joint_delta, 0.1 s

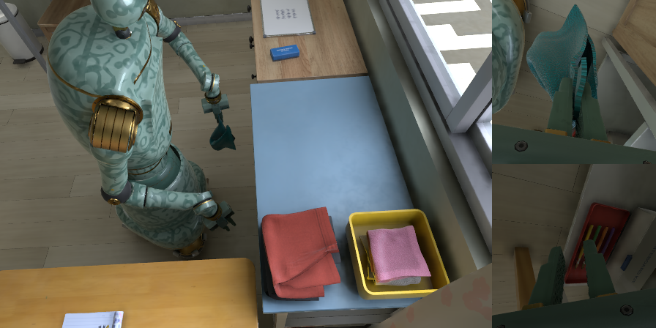R joints -10 0 -1 94 11 -54 77, 341 -246 447, 37 -3 -93, 81 50 31, 21. L joints 16 49 -53 119 51 -84 0, 308 219 553, 7 -9 -99, 99 14 6, 5. Torso joints 193. Base. Camera 464 -781 1695, -3 55 -83, 100 -3 -6

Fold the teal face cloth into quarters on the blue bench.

L500500500500500500500498 B500500500
